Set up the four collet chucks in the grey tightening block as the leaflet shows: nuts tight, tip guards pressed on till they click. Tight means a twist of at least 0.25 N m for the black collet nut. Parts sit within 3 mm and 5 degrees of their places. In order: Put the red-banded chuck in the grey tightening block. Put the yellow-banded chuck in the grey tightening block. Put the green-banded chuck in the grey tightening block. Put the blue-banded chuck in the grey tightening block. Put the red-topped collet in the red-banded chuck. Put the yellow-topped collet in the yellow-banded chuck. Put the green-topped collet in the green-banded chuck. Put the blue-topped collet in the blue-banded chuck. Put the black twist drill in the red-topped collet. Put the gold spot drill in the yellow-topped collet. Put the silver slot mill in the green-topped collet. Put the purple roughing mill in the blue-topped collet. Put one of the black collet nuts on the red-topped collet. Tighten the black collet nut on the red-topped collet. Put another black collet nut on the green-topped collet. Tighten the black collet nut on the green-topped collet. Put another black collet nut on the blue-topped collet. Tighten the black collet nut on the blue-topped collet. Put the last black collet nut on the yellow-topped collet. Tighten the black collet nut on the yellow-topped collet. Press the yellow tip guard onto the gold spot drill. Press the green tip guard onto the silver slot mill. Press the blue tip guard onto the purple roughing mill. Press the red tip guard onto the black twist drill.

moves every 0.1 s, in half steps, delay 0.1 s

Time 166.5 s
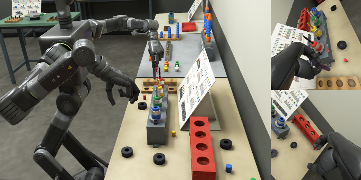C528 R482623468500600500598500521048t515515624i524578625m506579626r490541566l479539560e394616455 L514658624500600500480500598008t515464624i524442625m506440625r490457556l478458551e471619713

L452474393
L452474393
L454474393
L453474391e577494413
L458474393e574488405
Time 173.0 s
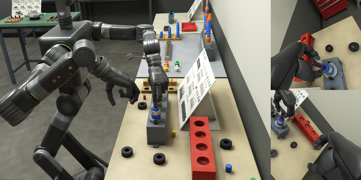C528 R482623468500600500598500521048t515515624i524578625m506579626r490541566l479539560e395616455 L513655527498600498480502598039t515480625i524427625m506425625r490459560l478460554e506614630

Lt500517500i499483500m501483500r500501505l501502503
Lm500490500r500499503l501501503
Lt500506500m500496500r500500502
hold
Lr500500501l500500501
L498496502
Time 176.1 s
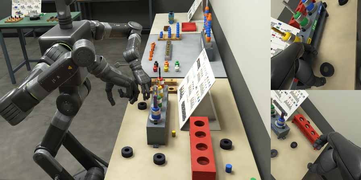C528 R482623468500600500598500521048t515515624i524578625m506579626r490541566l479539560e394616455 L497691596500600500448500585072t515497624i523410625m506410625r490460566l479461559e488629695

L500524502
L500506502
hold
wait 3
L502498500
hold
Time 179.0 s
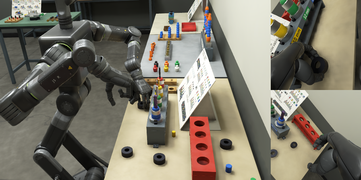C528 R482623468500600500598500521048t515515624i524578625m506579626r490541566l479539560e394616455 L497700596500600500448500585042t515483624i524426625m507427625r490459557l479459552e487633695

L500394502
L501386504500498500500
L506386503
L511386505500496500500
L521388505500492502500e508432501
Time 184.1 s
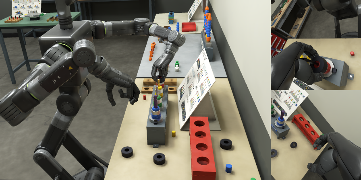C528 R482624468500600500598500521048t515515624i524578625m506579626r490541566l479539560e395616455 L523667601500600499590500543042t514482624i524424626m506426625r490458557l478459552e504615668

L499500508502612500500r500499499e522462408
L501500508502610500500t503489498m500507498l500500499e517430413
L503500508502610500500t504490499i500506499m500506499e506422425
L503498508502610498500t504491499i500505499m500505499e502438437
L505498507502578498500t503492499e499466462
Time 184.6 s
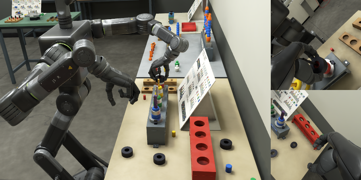C528 R482624468500600500598500521048t515515624i524578625m506579626r490541566l479539560e395616455 L523667601499600499583500444042t514483624i524425626m506426626r490457556l478459551e507602650

L505498507502538500500i499506499m500506498
Lt503491499
hold
Lt504489499i500507499
L500500502500500500500m501506499
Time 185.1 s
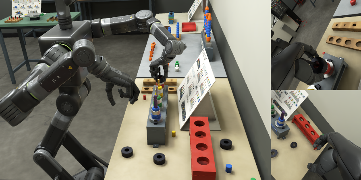C528 R482623468500600500598500521048t515515624i524578625m506579626r490541566l479539560e395616455 L523667601498600500572501431042t514484624i523425625m505427625r490457556l478459551e507601647

hold
hold
hold
L500498502500500500500
hold
hold
hold
L500498502500500500500
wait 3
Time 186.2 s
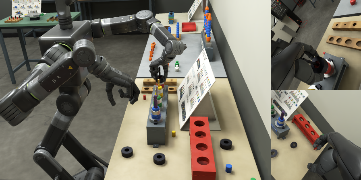C528 R482623468500600500598500521048t515515624i524578625m506579626r490541566l479539560e395616455 L522667601497600500572502430042t516484624i524425626m506427626r490457556l478459551e507601647

L503500506500498498500t501490499i499506499
L505500507501492496500t501495499i499503499m500503499
L505498507501474496500t501500500i500499500m500499500
L505500507502454498500t501501500
L503500506500424498500t501502500i500498500m500499500e501508526
L501500504500400500500t501502500i500497500m500499500
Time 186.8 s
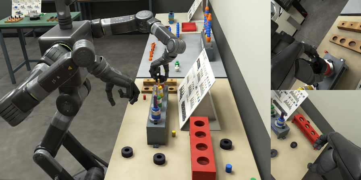C528 R482624468500600500598500521048t515515624i524578625m506579626r490541566l479539560e395616455 L523667601500600500589500454046t515485624i524424625m506424626r490457556l478459551e507602651

L500498500500388500500t501503500i500497500m500498500e492504564
L500498500500386500500t500501500
L500498500500386500500i500499500m500500499e480498589
L498500500500384500500
L498498500498384500500e466488597
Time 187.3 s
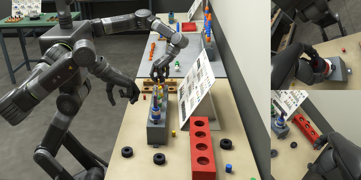C528 R482624468500600500598500521048t515515624i524578625m506579626r490541566l479539560e394616455 L523667601500600501583500555051t516487624i524421625m506421625r490457556l478459551e504603670

L498496502498384498500m500501500
L500496502498384498500
L500496500498386500500m500501500e457460570
L500498500498398500500
L498498500498410498500
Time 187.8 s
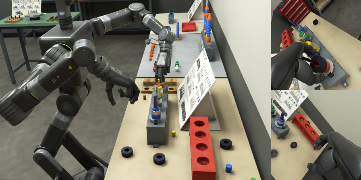C528 R482623468500600500598500521048t515515624i524578625m506579626r490541566l479539560e394616455 L524667601499600501512499599051t515487624i524420625m506422626r490457556l478459551e494595689

L498498500500422498500t500499500m500498500r500502503l500501504e476422503
L498496500498438500500r500501503l500501503
L498496502498454500500m500499500r500502506l501502505
L500498502500462500500r500500504l501500503
L501500504500464500500r500500504l500500503
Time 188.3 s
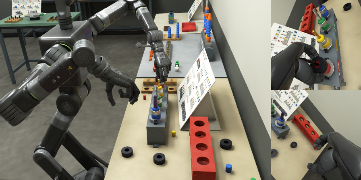C528 R482623468500600500598500521048t515515624i524578625m506579626r490541566l479539560e394616455 L524667601500600500462500593051t516486624i524420625m506420626r490459562l478460556e490577685

L498500502500464500500r500500502l500500503e495448460
L496500503500460502500r500500502l500500502e500498498
L498500502500444502500r500500502e509560541
L503498504500424500500l501500501e520594544
L507496505500408498500r500501501
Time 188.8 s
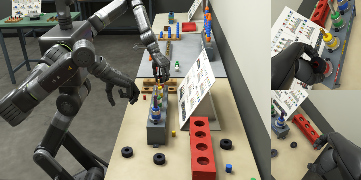C528 R482623468500600500598500521048t515515624i524578625m506579626r490541566l479539560e394616455 L523667601498600501427498569051t516486624i524420625m506421626r490459565l478460559e491581686

L506496503500396498500r500501501
L502498500502388498500l500501500
L500498498502386498500e544500405
L498500500502386500500
L500500502502384500500t500498500e534504395
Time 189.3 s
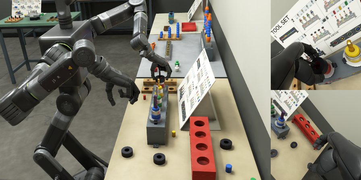C528 R482624468500600500598500521048t515515624i524578625m506579626r490541566l479539560e394616455 L524666601500600499401500483052t515488624i524420625m506421626r490460566l479461559e500586670

L499500504502406500500t500497500
L498498502502446500500
Lt501496500
hold
hold
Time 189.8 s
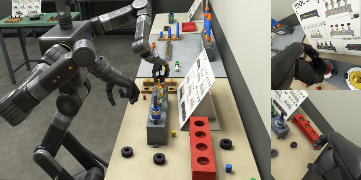C528 R482623468500600500598500521048t515515624i524578625m506579626r490541566l479539560e395616455 L523666601500600500418500443051t515487625i524420625m506421626r490460566l479461559e503588660

L498500502t501498500i500502500m500503500
L498500500500506500500t500499500i500505500m500505500
L498500500500522500500i500505500m500505500
L498498500500546500500t500494499i500501499m500501499
L498498502500576502500t501483498i499505499m500505498r500500498l500499498e482488559
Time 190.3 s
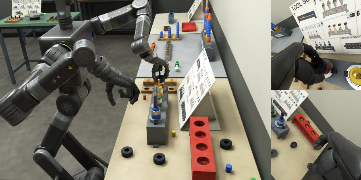C528 R482624468500600500598500521048t515515624i524578625m506579626r490541566l479539560e394616455 L523667601500600501408500461045t516485624i524425625m506425625r490460566l479461559e503587663

L498498502498598502500t502472494i499510498m500511496r500500497l501500497
L500498502498610500500t501471493i499513498m500513496r500500497l501499497e464494596
L500498502498614498500t501471493i499515497m500515496r500500497l501499498
L500498502498612498500t500474494i499514498m500514497r500500497l500500498e457496584
L500500502498604500500t500478495i499510498m500510497r500500497l500500498
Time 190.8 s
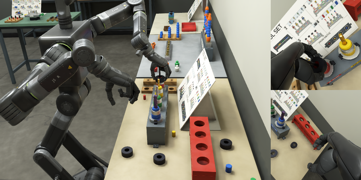C528 R482623468500600500598500521048t515515624i524578625m506579626r490541566l479539560e394616455 L523667601499600501409499542042t516483624i524426625m507426625r490460562l479460555e495586684

L500500500498588500500t499481496i499508499m499509498r500500497l500500498e472472530
L500500500498568500500t499485497i499507499m499507498r500500497l500499498
L498498502498558500500t499488498i499505499m500506499l500499498
L500498502500552500500t499489498r500499498l500499498e496486499
L502498502500552500500t500488498i499506499e502520512
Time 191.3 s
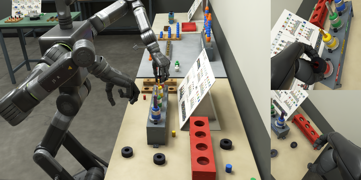C528 R482623468500600500598500521048t515515624i524578625m506579626r490541566l479539560e394616455 L523667601500600501449499586043t515483624i524425625m506425625r491460558l479459552e490580687

L502500502500554500500t500487498r499499499l500499499e506560527
L500500502498556500500t500485498i499506499m500507498r499499499e506586533
L500498502498558500500e508594527
L500498502500564500500r500498499e512596513
L500498502500584500500e522596487
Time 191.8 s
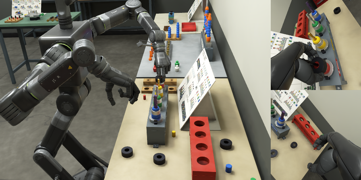C528 R482623468500600500598500521048t515515624i524578625m506579626r490541566l479539560e394616455 L523667601500600500495500600043t516484624i523426625m506426625r490458556l478458551e492599692

L500500502500602500500
L498500502498614500500
L498498502500616500500
L500500502500616500500e545512401
L500500502500616500500
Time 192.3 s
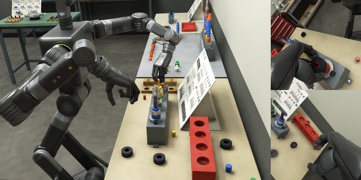C528 R482623468500600500598500521048t515515624i524578625m506579626r490541566l479539560e395616455 L523667601500600500582500557043t516483624i523425625m506426625r490457556l478458551e501611677

L498498502500618500500t498485497i500507499e534484395
L498500502502616500500
L498498502502616500500e518482409
L498498502502614498500t498484497e513466418
L498498502502616498500e506444423
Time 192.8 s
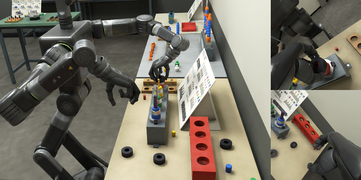C528 R482624468500600500598500521048t515515624i524578625m506579626r490541566l479539560e395616455 L523667601499600499596501473043t516483624i524426625m506426625r490457556l478458551e507607655

L500498502502604498500
L498498502502564500500e500474466
L498498502502526498500i499508499
L498498502502506498500
hold
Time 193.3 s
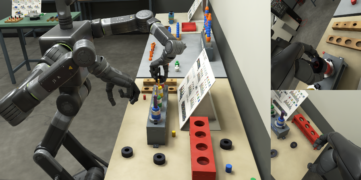C528 R483623468500600500598500521048t515515624i524578625m506579626r490541566l479539560e395616455 L523667601499600499573501431042t515483624i524426625m506426625r490457556l478458551e507601648

Lt498486498i499507499
L498498502t499494499i500503499m500503499
L498498502502498498500t501500500i500499500m500499500
L498498502502484498500t500501500
L498498502502464498500t500501500i500498500m500498500
L501498504500434498500t500502500i500498500m500498500
L501498504500406500500i500498500m500498500e498508543
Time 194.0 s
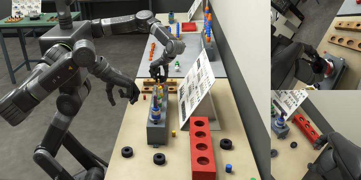C528 R482624468500600500598500521048t515515624i524578625m506579626r490541566l479539560e394616455 L522667601500600500583500444047t515486624i524423625m506424625r490457556l478458551e507602650

L501500504500390500500i500498500m500498500
L500498502500386500500t500499500r500501502l500500502e488502576
L498498502500388500500m500499500r500502506l501502505
L498496502500386500500i499499500m500499500r500501504l500502503e478494590
L498498502500386500500l500502505
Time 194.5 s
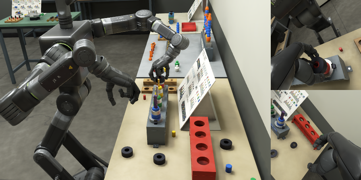C528 R482623468500600500598500521048t515515624i524578625m506579626r490541566l479539560e394616455 L523667601499600501595500533050t516486624i524421625m506421625r490459560l479459554e504603668

L498498502500386498500r500502503l500501504e461480598
L498496502500386498500r500502504
L500498502498386498500l501500502e456460576
L498500502498394498500r500500502
L498496500498408498500
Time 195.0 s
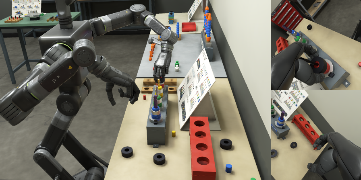C528 R482624468500600500598500521048t515515624i524578625m506579626r490541566l479539560e394616455 L523667601499600501526499597050t516486624i523421625m506421625r490461564l479461559e495596688

L498496500500418498500r500499501e475426509
L500498500498436500500r500499501
L500498500498452500500e489424475
L500500502500462500500
L501498504500464500500e491418449
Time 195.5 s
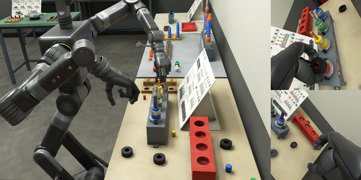C528 R482623468500600500598500521048t515515624i524578625m506579626r490541566l479539560e394616455 L523667601499600500469500595051t515486624i523421625m506421625r490460566l479461559e491578685

L499498504500466500500t500499500e492436455
L496498503500466500500e495472478
L496500501502456502500e505528520
L500500502500436500500e514582549
L507498505500418498500e521592540
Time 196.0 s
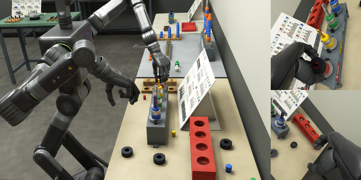C528 R482624468500600500598500521048t515515624i524578625m506579626r490541566l479539560e394616455 L522667600498600501440498580050t515486624i523421625m506421625r490460566l479461559e491577684

L507496505500404498500
L504496501500392498500
L502498498500388498500e543506416
L500500498502386500500
L500500502502386500500e538500392
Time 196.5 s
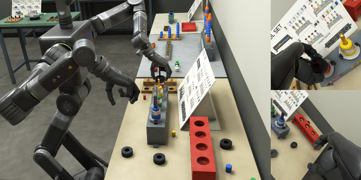C528 R482624468500600500598500521048t515515624i524578625m506579626r490541566l479539560e394616455 L523667601499600499400499506051t515486624i523421625m506421625r490460566l479461559e499586673

L498498502502388500500
L499498504502420500500
L498500502502462502500
L499500504
hold
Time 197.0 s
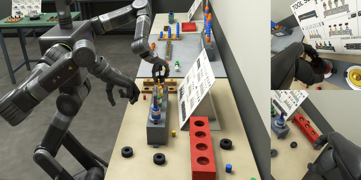C528 R482624468500600500598500521048t515515624i524578625m506579626r490541566l479539560e394616455 L523667601500600500417500445050t515486624i523421625m506421625r490460566l479461559e504588660

hold
L498500500500500500500
Lt500498500i500501500m500501500
Lt500495500i500505500m500505500
L500498502500502500500
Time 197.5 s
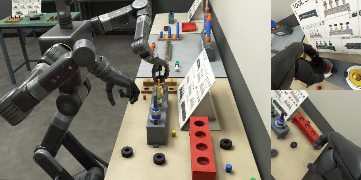C528 R482623468500600500598500521048t515515624i524578625m506579626r490541566l479539560e394616455 L523667601500600500417500445049t515485624i523421625m506421625r490460566l479461559e504588660

L500498500500518500500t500499500i501500500m500501500
L500498502500540500500t501488498i500504499m500504498r500500499l500500499e491490525
L500498502498570500500t502475495i499510499m500510497r500500497l500500497
L500498502498594500500t501470492i498513498m500513496l501500497e474490580
L500498502498610500500t500473493i499511498r500500497
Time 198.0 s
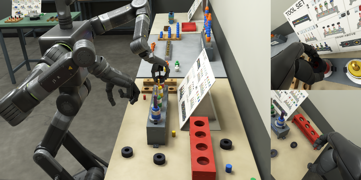C528 R482624468500600500598500521048t515515624i524578625m506579626r490541566l479539560e394616455 L523667601499600500403499475042t516482624i524425625m506424625r490460564l479461557e501586669

L500498502500614500500t500474494i499511498m500513497r500500497l501499498e460500596
L500498502500612498500t500478495i499510498m500511498l500500498e458498582
L500498502498606500500t499481496i499508499m500509498r500500497l500500498
L500500502498592500500t499484497i499506499m500507499l500500498e470474534
L502500502498572500500t499487498i500505500m500506499r500499497l500499498
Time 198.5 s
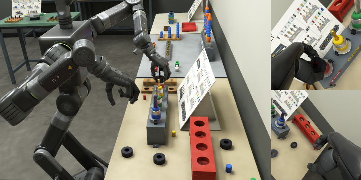C528 R482623468500600500598500521048t515515624i524578625m506579626r490541566l479539560e394616455 L523667601499600501426499567042t516482624i524426625m507425625r490460559l479460554e492584687

L502498502498556500500t499488498i500504499m500505499l500499498
L502498502498550500500t499489498
L502500502498550500500t499490498i499503499r499499498l500499499e499508506
L504500499498552500500t499489498i499503500l500499499e505552524
L502498500498554500500t499485498i499504500m500506499r499499499e508586533
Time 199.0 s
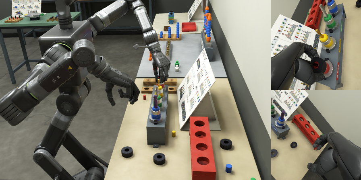C528 R482624468500600500598500521048t515515624i524578625m506579626r490541566l479539560e394616455 L523667601499600501459499591043t516483624i524426625m506425625r490458557l478459552e491583688

L502498502500556500500t499481497i500505500m500507499r500498499e508596531
L502498500498560500500i500505499e512596515
L502498500498578500500t499483497m500506498e520602495
L502500500500598500500t498486497i499504499
L502500500500612500500t498487498i499503500m500505499
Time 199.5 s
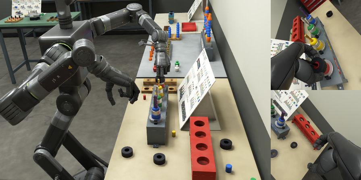C528 R482623469500600500598500521048t515515624i524578625m506579626r490541566l479539560e394616455 L522667601500600500514500599042t516483624i524426625m507425625r490457556l478458551e495606690

L502498500500616502500
L500498500498616502500t498486498i499504499
L500500498498616502500e539508402
L500500498500616500500e536490394
L498498498502614500500
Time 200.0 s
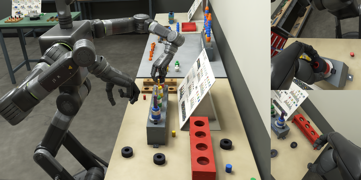C528 R482624468500600500598500521048t515515624i524578625m506579626r490541566l479539560e395616455 L523667601500600499590501544042t517483624i524425625m507425625r490457556l478458551e504610668

L498498498502614500500e518486409
L498500498502616500500e513472414
L498498500502616500500e507448418
L498498500502610500500t496486497i500505499m499507498e502450435
L496498503502576500500
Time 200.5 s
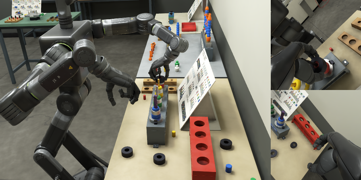C528 R483623468500600500598500521048t515515624i524578625m506579626r490541566l479539560e394616455 L523667601500600499587500452042t517482624i524425625m507424625r490457556l478458551e507602649

L496498503502536500500
Lt496485497i499506499
Lt497484497m500508498
hold
Lt499491499i500503500m500505499
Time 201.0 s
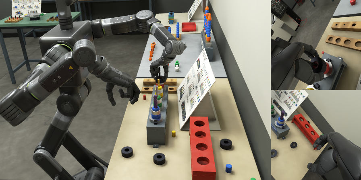C528 R483623468500600500598500521048t515515624i524578625m506579626r490541566l479539560e395616455 L523667601500600500573500432042t515482624i524425625m506424625r490457556l478458551e507601647

Lt500499500i500501500m500501500
L496498501500490500500t500501500i500499500m500499500
L496498501500470500500t500501500i500498500m500498500
L496498503500442500500t499501500i500498500m500498500e500504518
L498498502500414500500t500501500i500498500m500498500
L501498504500396500500t500501500
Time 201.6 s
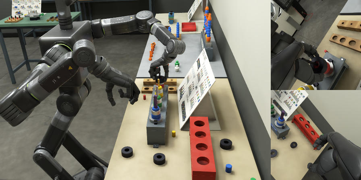C528 R482623468500600500598500521048t515515624i524578625m506579626r490541566l479539560e394616455 L523667600500600500592500461048t515485624i525423625m506422625r490457556l478458551e507602651

L499500504500390500500e491510572
L499500504500386500500
Re500500500 L498498502500386500500r500501502l501502502e480494589
L498498500500386500500i499499500r500502506l501503503
L498496500500386500500r500502504l500501505e464484596
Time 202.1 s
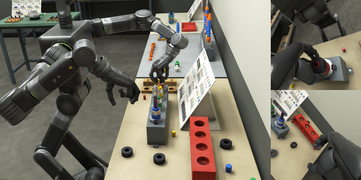C528 R482624468500600500598500521048t515515624i524578625m506579626r490541566l479539560e394616455 L523667600500600501585500553049t515486624i524422625m506421625r490458558l479460553e503603671

L498496502500386500500r500503504l500501504
L499498504498386500500r500502503e455468585
L498498502498392498500r500501503l501500502
L498498502498404498500l501500502
L498498500498416498500r500500502e474432516
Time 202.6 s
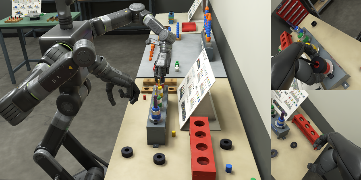C528 R482623468500600500598500521048t515515624i524578625m506579626r490541566l479539560e394616455 L523667601499600501509499600050t515486624i524421625m506421625r490461564l479461558e494595689

L500498500500432500500l500500502
L500496500500448500500r500499501
L498498502500462500500r500499501
L498498502500468500500t500499500e493432463
L500500502500470500500
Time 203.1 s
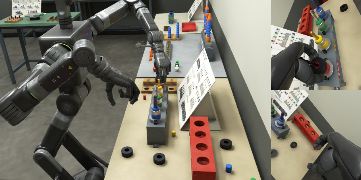C528 R482623468500600500598500521048t515515624i524578625m506579626r490541566l479539560e394616455 L523667600499600500468499595050t515487624i524421625m506421625r490460565l479461560e491578684

L501498504500470500500e491432447
L499500504500470500500e494466473
L496500503500464502500e502518516
L500500502500444500500e513574551
L504498503500426498500e519598550
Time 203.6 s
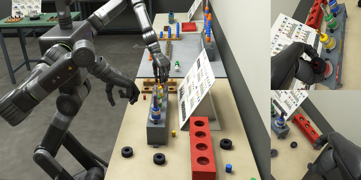C528 R482623468500600500598500521048t515515624i524578625m506579626r490541566l479539560e394616455 L522667600498600501443498582050t515486624i524421625m506421625r490460566l479461560e491575683

L507496505500410498500
L503496504500398498500
L500496498500390498500
L500498498500386500500e544504403
L500500500502386500500
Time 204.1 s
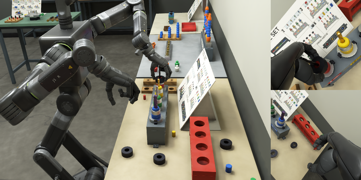C528 R482623468500600500598500521048t515515624i524578625m506579626r490541566l479539560e394616455 L523667601499600499400499504050t515486624i524421625m506421625r490460566l479461560e499586675

L501500504502386500500e534504391
L499502504502388502500e525508400
L499500504502386502500e518504405
L496500503502386502500
L498498500502386500500e511520434
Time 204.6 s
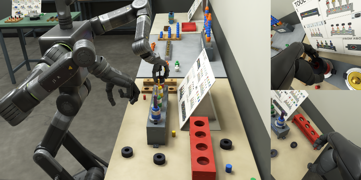C528 R482623468500600500598500521048t515515624i524578625m506579626r490541566l479539560e394616455 L523667601500600500440500420051t515487624i524421625m506421625r490460566l479461560e504588653

L496500501500410502500
L498500502500452502500
L498500502500486502500
hold
L498498502
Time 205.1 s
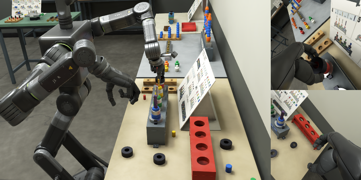C528 R482623468500600500598500521048t515515624i524578625m506579626r490541566l479539560e394616455 L523667601499600500477500403050t515486624i524421625m506421625r490460566l479461560e506591647

hold
hold
Lt500495500i500505500m500505500
L501496504500504500500
L501496504500522500500t500499500i500501500m500501500
L501498504500546500500t500491499i500502500m500502499r500500499l500500499
